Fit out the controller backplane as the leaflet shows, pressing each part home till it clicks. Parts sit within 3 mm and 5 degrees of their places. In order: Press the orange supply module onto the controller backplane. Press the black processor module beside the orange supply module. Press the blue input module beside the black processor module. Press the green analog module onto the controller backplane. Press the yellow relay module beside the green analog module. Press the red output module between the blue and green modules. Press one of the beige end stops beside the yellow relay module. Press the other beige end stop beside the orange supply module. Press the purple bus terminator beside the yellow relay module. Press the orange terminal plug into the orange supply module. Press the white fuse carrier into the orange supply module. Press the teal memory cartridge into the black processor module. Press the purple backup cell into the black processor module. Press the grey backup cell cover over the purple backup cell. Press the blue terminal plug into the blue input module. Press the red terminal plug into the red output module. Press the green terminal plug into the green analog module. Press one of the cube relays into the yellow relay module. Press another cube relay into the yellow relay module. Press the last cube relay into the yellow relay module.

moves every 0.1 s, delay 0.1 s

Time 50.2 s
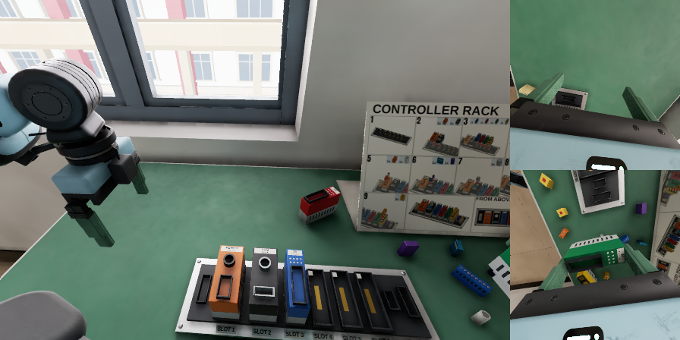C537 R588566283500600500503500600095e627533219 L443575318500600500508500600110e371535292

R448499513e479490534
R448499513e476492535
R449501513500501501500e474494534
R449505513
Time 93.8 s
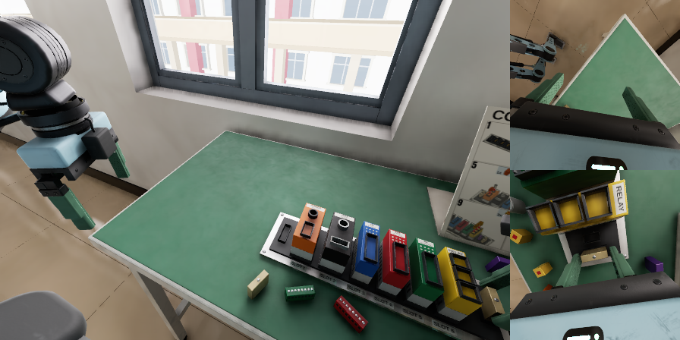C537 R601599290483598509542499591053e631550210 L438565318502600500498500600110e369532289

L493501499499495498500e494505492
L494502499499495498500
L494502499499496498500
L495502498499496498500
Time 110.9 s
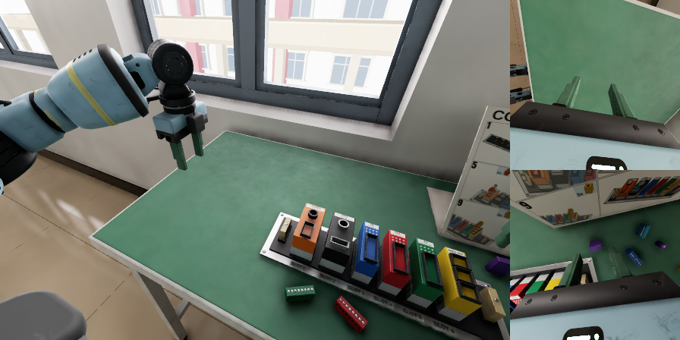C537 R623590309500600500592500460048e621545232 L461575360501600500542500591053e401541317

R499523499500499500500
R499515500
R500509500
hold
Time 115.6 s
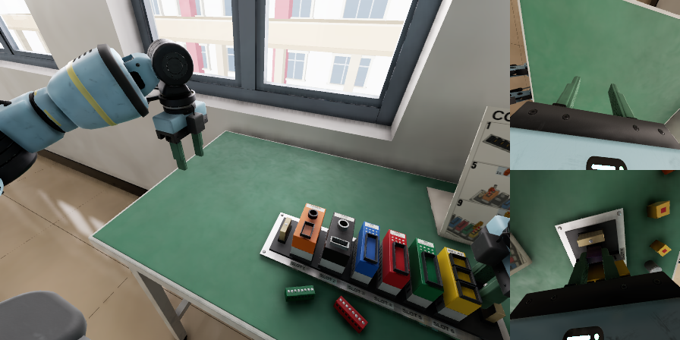C537 R594596293500600500457500410025e626549223 L461575360500600500542500591053e401541317

R500506500
R500506500
R501507500
R501506500e501500498
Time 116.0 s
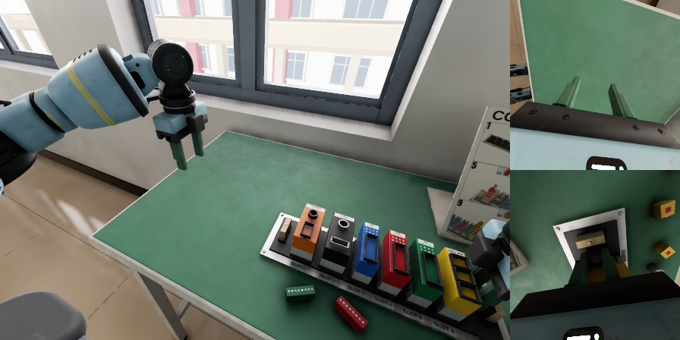C537 R594599293501600500457500410025e626551223 L461575360500600500542500591053e401541317

R501508500e501500498
R501510500
R501511500
hold
R501511499
hold
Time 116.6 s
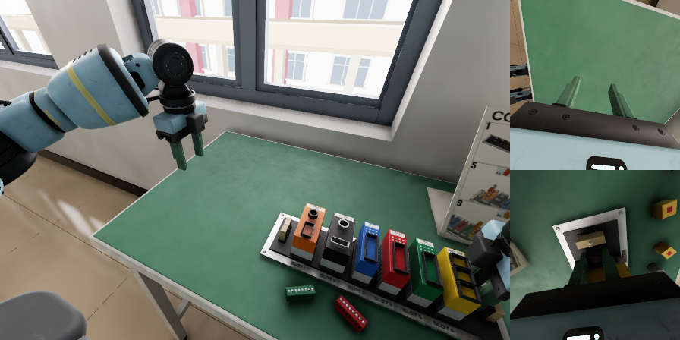C537 R594599294500600501457501410025e626550223 L461575360501600500542500591053e402541317

hold
R501506500
R501502500499500500510
hold
R501501500
hold
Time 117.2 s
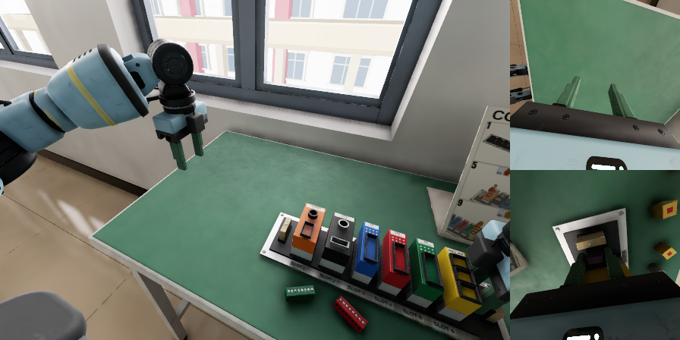C537 R594599293500600500457500410035e626550223 L461575360500600500542500591053e401541317

R499497500
R500487500
R501477499500499500515
R502476492500496500500
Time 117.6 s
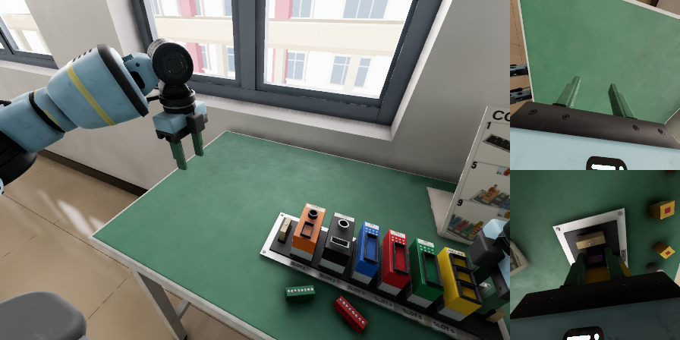C537 R594595293500600500457500410036e626548223 L461575360500600500542500591053e401541317

R504481482500492500500
R508486471500487500500
R511489463500483501500
R511491459500481501500
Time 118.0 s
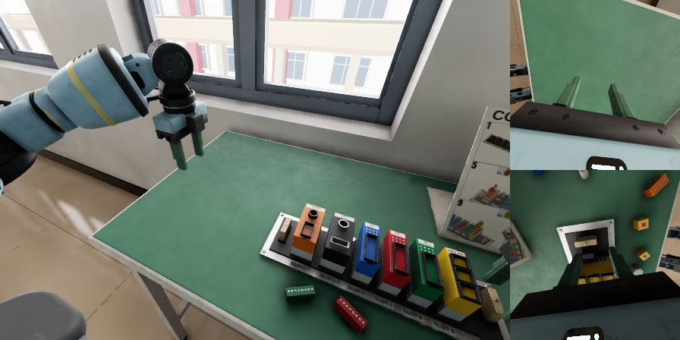C537 R596588286501600500468501405050e629546217 L461575360501600500542500591053e401541317

R511492459499481500500
R510492460499481500500
R510492463500481501500
R509494467500481501500
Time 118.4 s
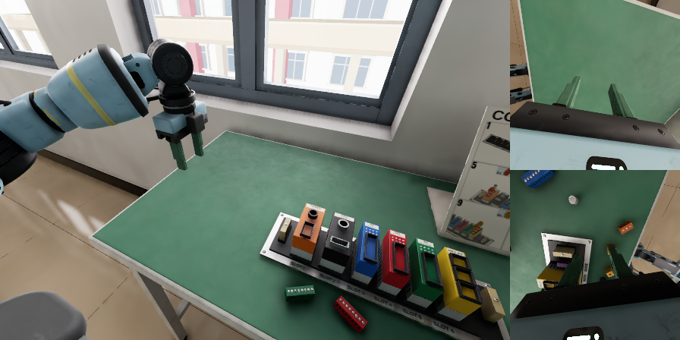C537 R601584268500600500497500400050e633545199 L461575360501600500542500591053e401541317

R508496471499483500500
R506498476499488500500
R505500481500494500500
R504503488500498500500
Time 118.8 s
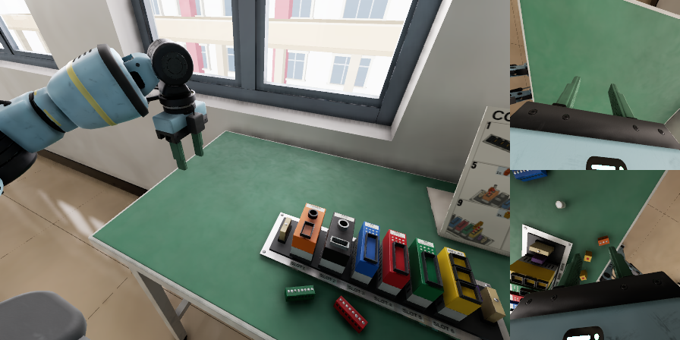C537 R604583254500600500522500402050e634545183 L461575360501600500542500591053e401541317

R502504494
R500503498
hold
hold
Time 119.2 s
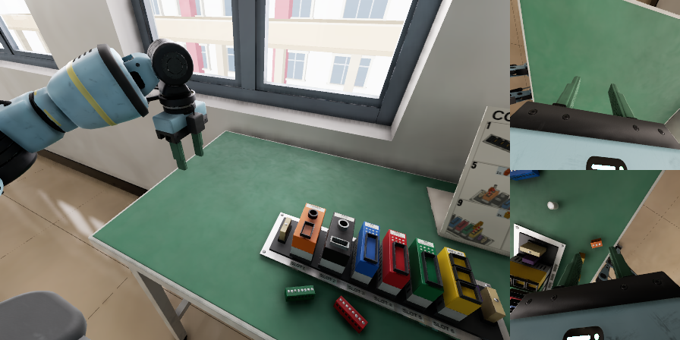C537 R605584251500600500523500403050e634545181 L461575360500600500542500591053e401541317

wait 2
R497511498
R495523497500499500500
R494532497e500505495
R495535497500499500500e499505497
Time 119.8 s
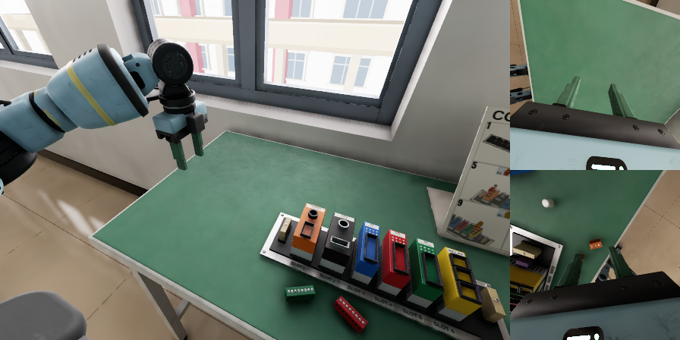C537 R604589251500600500524500403050e634546180 L461575360500600500542500591053e401541317

R497531499
R499525499
R500516500
R500508500
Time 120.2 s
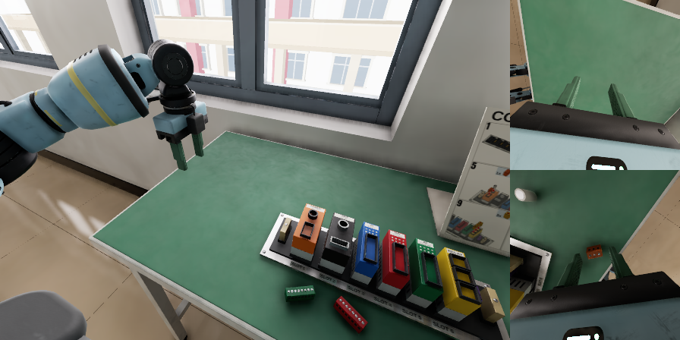C537 R603603250500600499524500403050e634549179 L461575360500600500542500591053e401541317

hold
R500501500
hold
hold
R500500500500500500460
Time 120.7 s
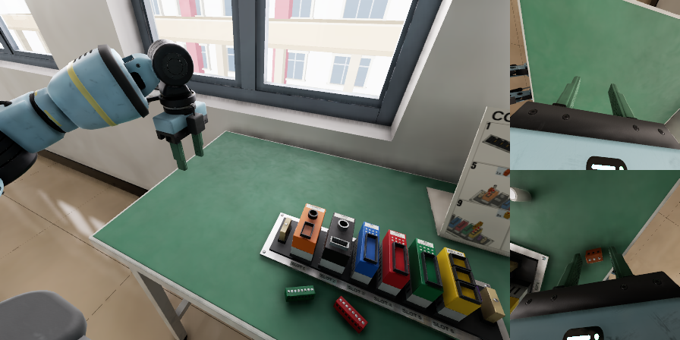C537 R603605250500600500524500403050e634550179 L461575360500600500542500591053e401541317

R500500500500500500460
R500500500500500500460
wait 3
R500500500500500500460
hold
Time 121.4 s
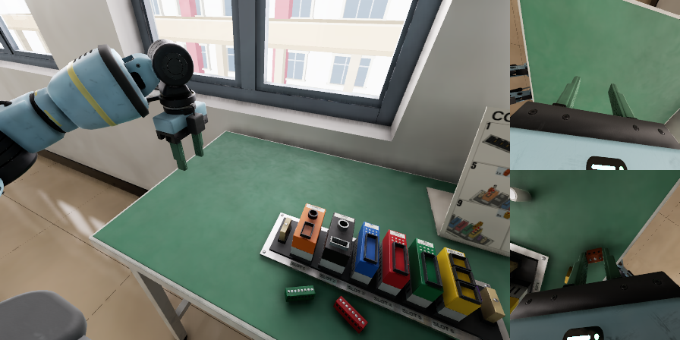C537 R603605250500600500524500403027e634550179 L461575360500600500542500591053e401541317

R500498500
R500488500
R499476501
R497462503
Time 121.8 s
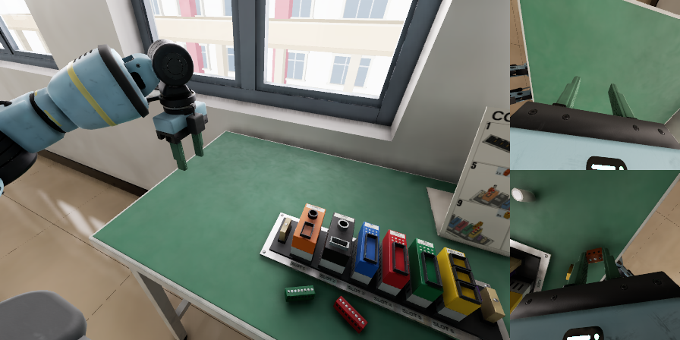C537 R603601250500600500524500403027e634549179 L461575360500600500542500591053e401541317

R493452507500498500500
R487458512500491500500
R482471516500484500500e500489531
R479482520500478500500e499490534
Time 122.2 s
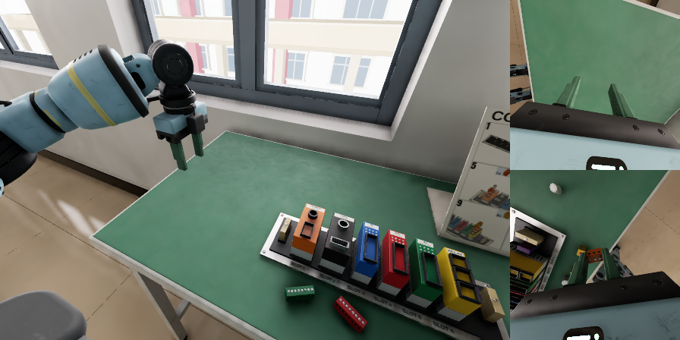C537 R598583254500600500533500406027e634545185 L461575360500600500542500591053e401541317

R477489522500474500500
R474495523500473501500
R472498525500473501500
R470499526500473500500
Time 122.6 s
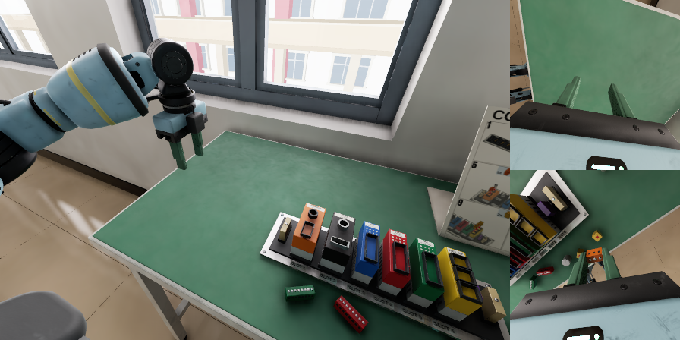C537 R588578263500600500567500426027e633542201 L461574360500600500542500591053e401541317

R470499526501473500500
R471499526501473501500
R471499526501473501500
R471499526501473500500e482496536
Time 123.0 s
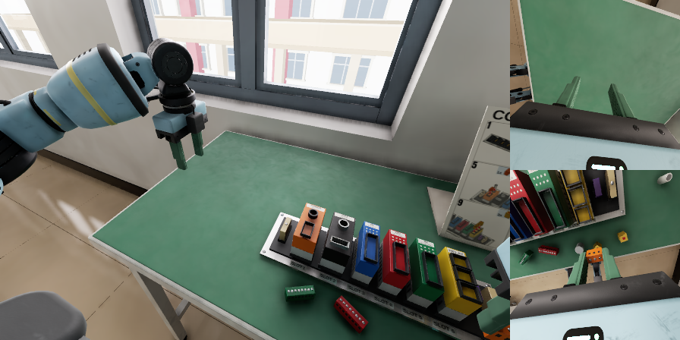C537 R575578275500600499591500460027e628542220 L461574360500600500542500591053e401541317

R470499526501473500500e481488533
R470499526501474501500e480485530
R471499526500474501500
R471499526501473500500
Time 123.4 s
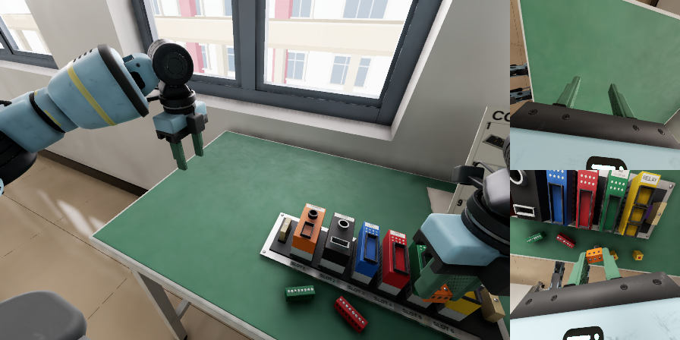C537 R562578287500600500600500499027e619539235 L461575360500600500542500591053e401541317

R471499526501473500500
R471498526501473500500
R471499526501473501500
R471499526501473501500
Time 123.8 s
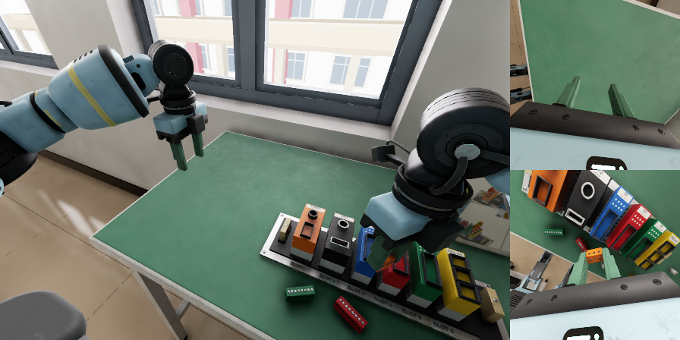C537 R549577298500600500592500540027e608538248 L461575360500600500542500591053e401541317

R471499526501473500500
R472499525501473500500
R474500522501473500500
R479500519501474500500
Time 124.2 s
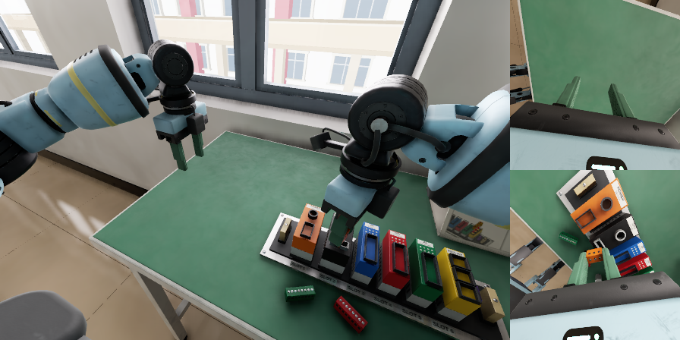C537 R536577310500600499568500574027e594538259 L461575360500600500542500591053e401541317

R482501516501476500500
R484504514500485500500
R486506512500494500500
R491506508
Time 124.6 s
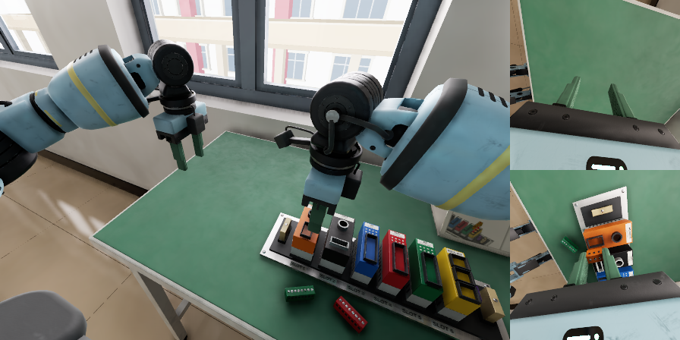C537 R528578316500600499544500590027e584538264 L461575360500600500542500591053e401541317

R497505504
R499503501
hold
hold
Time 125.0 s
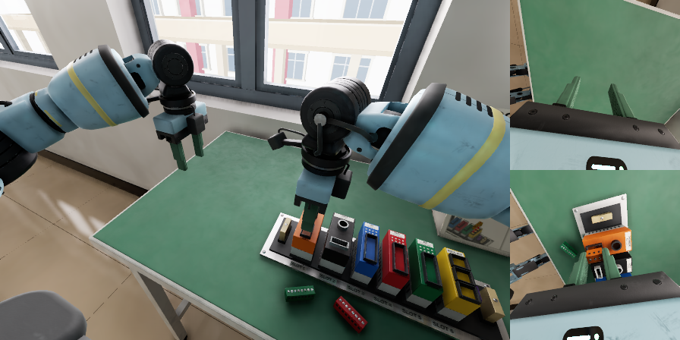C537 R526580318500600500543500590027e581539265 L461575360500600500542500591053e401541317

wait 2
R501501500
R500503499
R500505499
R500506499
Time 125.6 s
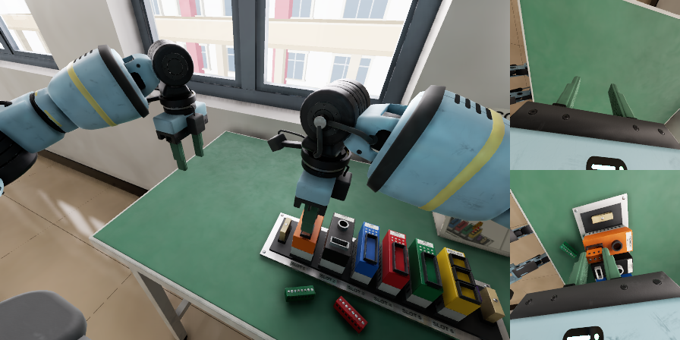C537 R526581318500600500543500590027e581540265 L461575360500600500542500591053e401541317

R500506500
R500506500
R500507499
R500508499
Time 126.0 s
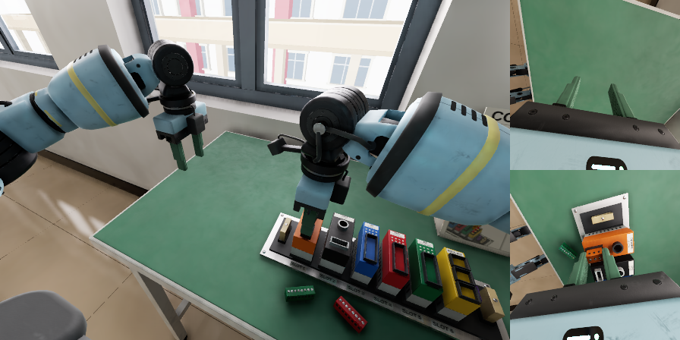C537 R526582318500600500543500590027e582540265 L461575360500600500542500591053e401541317

R500510499
R500512499
R500513499
R500513499
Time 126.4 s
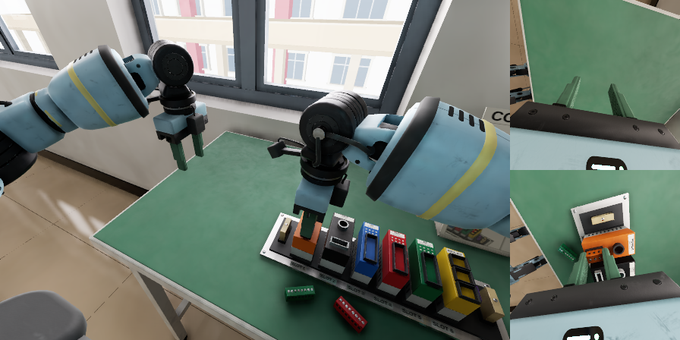C537 R527584318500600501543499590027e582541265 L461575360500600500542500591053e401541317

R500514499
R500501501500500500500
R500501500499500500500
R500501500
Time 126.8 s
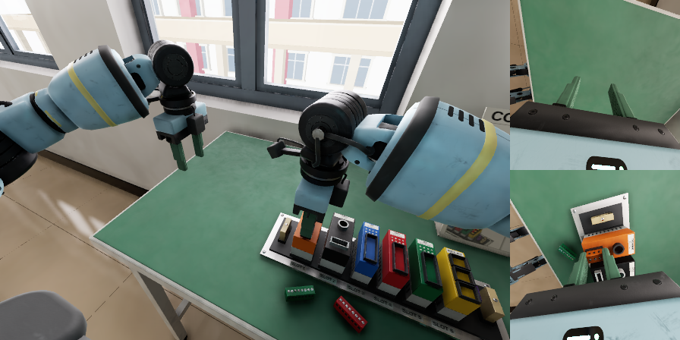C537 R526584318501600501543499590027e582541265 L461575360500600500542500591053e401541317

hold
hold
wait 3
R500502499499500500510
hold
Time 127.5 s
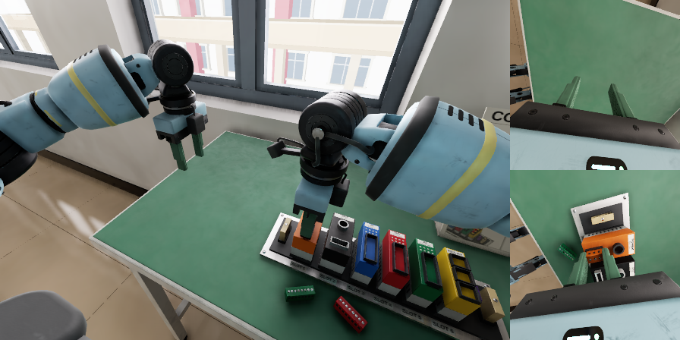C537 R526584318501600501543499590027e582541265 L461575360500600500542500591053e401541317

hold
hold
R500498500
R501490500
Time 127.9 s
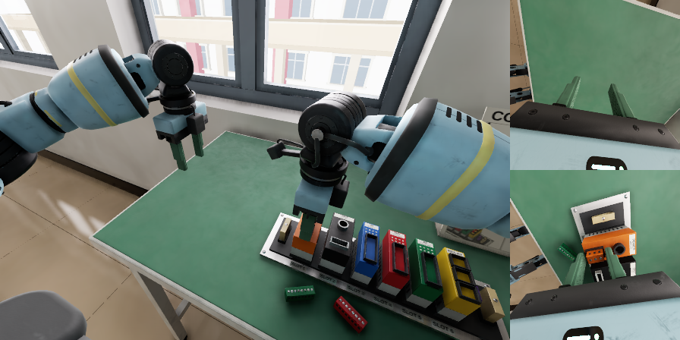C537 R526584318501600500543500590037e582541265 L461575360500600500542500591053e401541317

R504482499500499500500
R515485493500495500500
R527493487500491500500
R539499482500488500500
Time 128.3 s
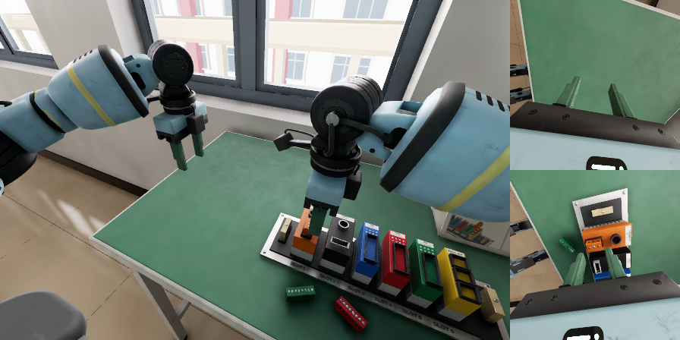C537 R531579316501600500539500592037e584539264 L461575360501600500542500591053e402541317

R546501479500486500500
R549502478500485500500
R549502477500485500500
R548502477500485501500
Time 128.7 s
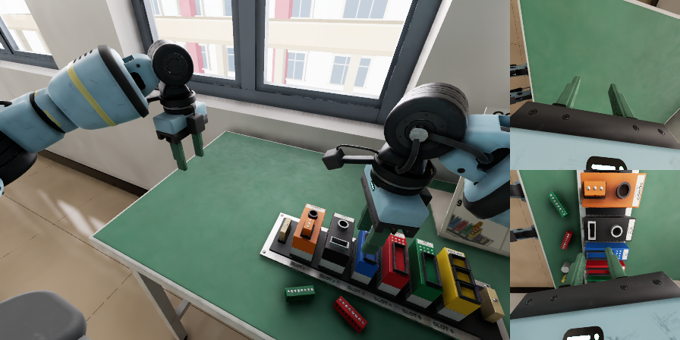C537 R551579306501600501518499598037e602540254 L461575360501600500542500591053e401541317

R548502477499485501500
R548502478499485500500
R548502478500485500500
R549502477500485500500
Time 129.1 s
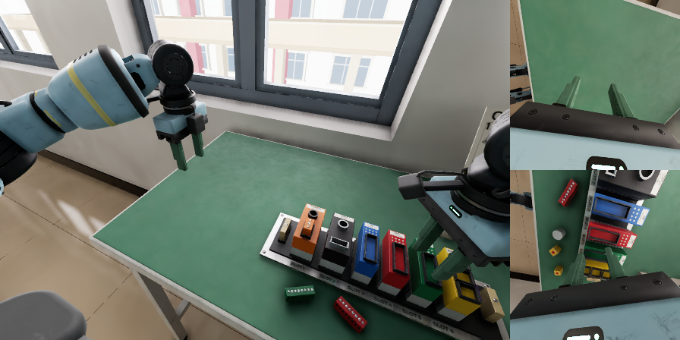C537 R572580296500600501495499600037e617543239 L461575360501600500542500591053e401541317

R548502478500485500500
R548502478500485500500e519499462
R549502477499485499500
R549502477500485499500
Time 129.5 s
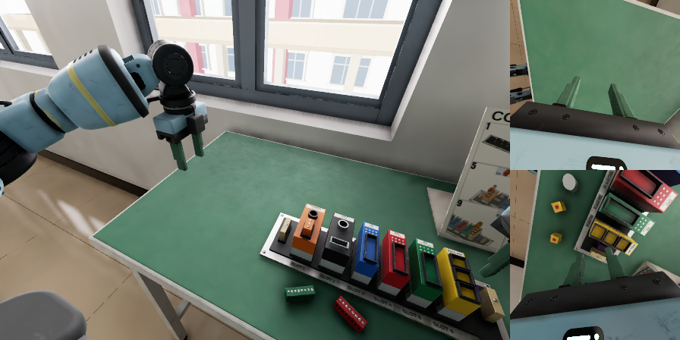C537 R597581285500600500469500595037e629544217 L461575360501600500542500591053e401541317

R548502478500484500500
R545503480500484500500
R541504482500484500500
R531505486500489500500
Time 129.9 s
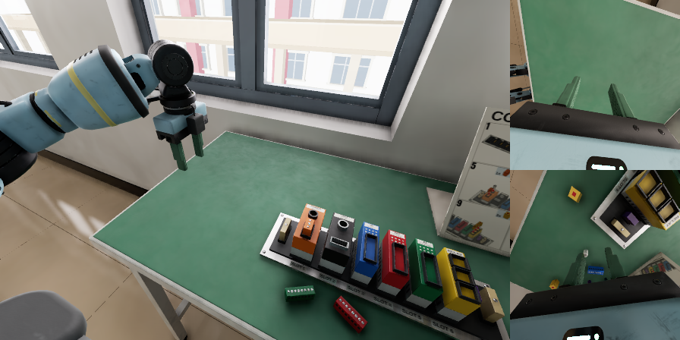C537 R614582277499600501450499587037e632545205 L461575360501600500542500591053e401541317

R522506490499495499500
R512506494
R505505497500500500500
R501503500
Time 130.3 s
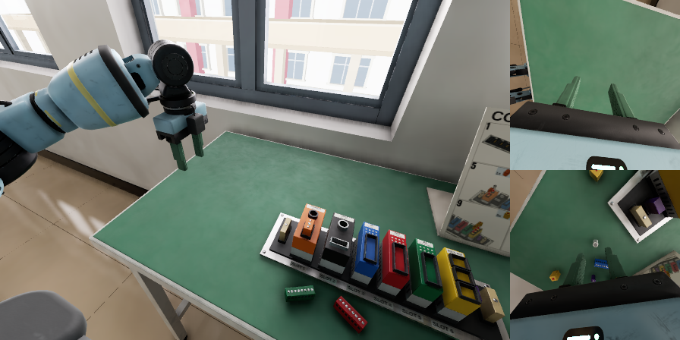C537 R623584273500600500443500582037e633546198 L461575360500600500542500591053e401541317

hold
hold
R500500500
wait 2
R502510501
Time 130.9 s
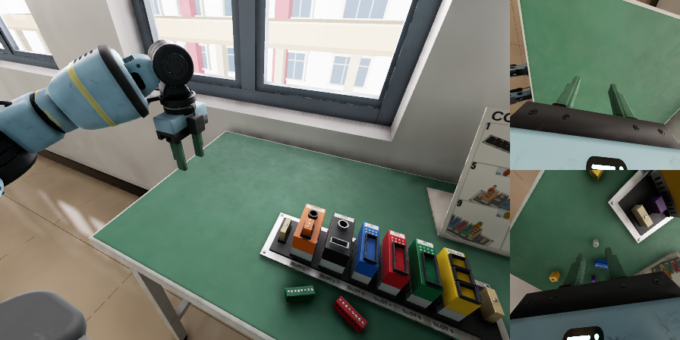C537 R623585273500600500443500582037e634547198 L461575360500600500542500591053e401541317

R504522502500500499500
R504531502
R503533502e500506498
R501529501
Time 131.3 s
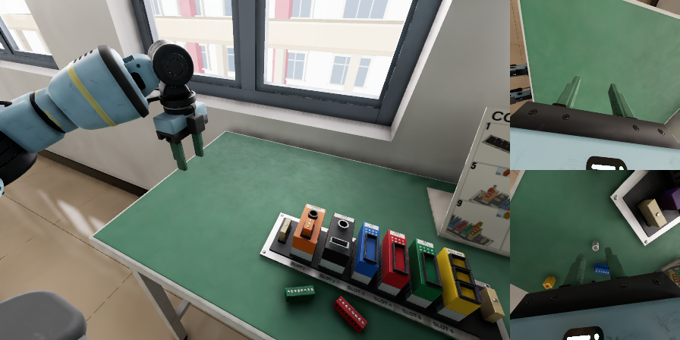C537 R624595274500600500444500583037e633549198 L461575360500600500542500591053e401541317

R500522500
R500515500
R500508500
R500503500
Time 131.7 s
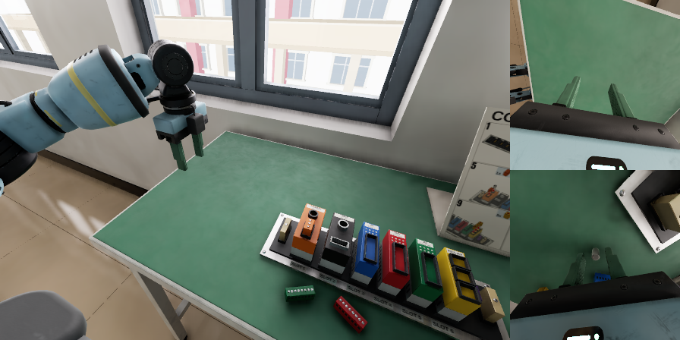C537 R624604274500600500443500583037e633552197 L461575360500600500542500591053e401541317

hold
hold
R500500500500500500463
hold
hold
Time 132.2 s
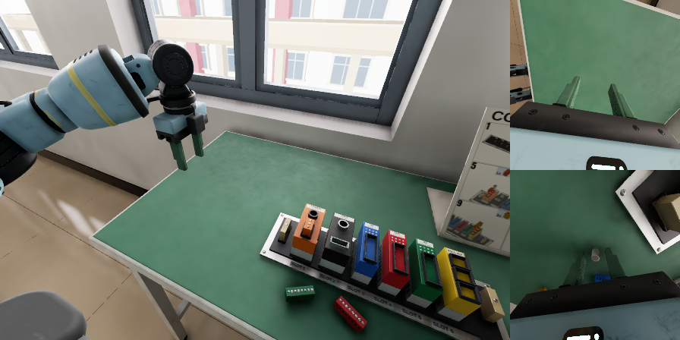C537 R624604274500600500443500582030e633552197 L461575360500600500542500591053e401541317

hold
R500498500
R500488500
R500475500
